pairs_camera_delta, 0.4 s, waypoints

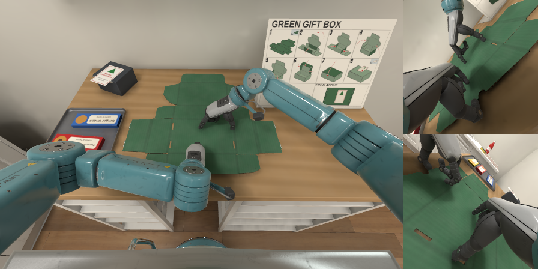R 51 -26 631, 0 57 82, -100 -4 2, 71, tips 15 -12 122, 15 103 124, 6 44 74. L -22 99 553, -10 47 88, -2 88 -47, 28, tips 16 -17 107, 16 -77 108, 6 -44 74. Base. Head 0 54. Camera 511, 0 -58 -81

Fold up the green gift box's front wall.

R: position x=+3 y=+14 z=+10 rotation rx=-0.9 ry=+1.2 rz=-1.5 grip=-15 thumb thumb_x=+3 thumb_y=+4 thumb_z=+1 index index_x=+5 index_y=-13 index_z=+3 middle middle_x=+0 middle_y=+0 middle_z=+0 | L: position x=+0 y=-16 z=-5 rotation rx=+0.2 ry=-0.1 rz=-0.4 grip=-15 thumb thumb_x=-1 thumb_y=-4 thumb_z=-3 index index_x=-1 index_y=+0 index_z=+0 middle middle_x=+0 middle_y=+0 middle_z=-1
